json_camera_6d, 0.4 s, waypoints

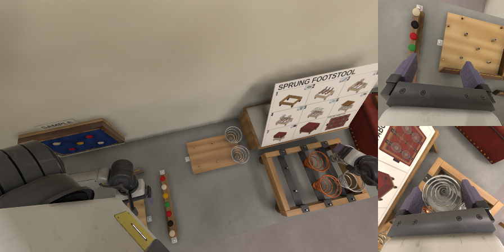R 630 111 674, 33 -19 92, 84 52 -19, 82. L -198 298 671, 14 81 58, -97 23 -8, 94. Base. Camera 872, 0 -35 -94
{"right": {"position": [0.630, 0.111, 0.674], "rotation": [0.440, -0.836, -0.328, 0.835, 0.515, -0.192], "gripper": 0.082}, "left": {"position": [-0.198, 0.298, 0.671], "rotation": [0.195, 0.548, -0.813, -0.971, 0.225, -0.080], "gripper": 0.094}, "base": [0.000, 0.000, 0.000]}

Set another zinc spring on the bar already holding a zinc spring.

{"right": {"position": [0.629, 0.120, 0.698], "rotation": [0.440, -0.836, -0.328, 0.835, 0.515, -0.193], "gripper": 0.072}, "left": {"position": [-0.198, 0.298, 0.671], "rotation": [0.195, 0.548, -0.813, -0.971, 0.226, -0.080], "gripper": 0.094}, "base": [0.000, 0.000, 0.000]}
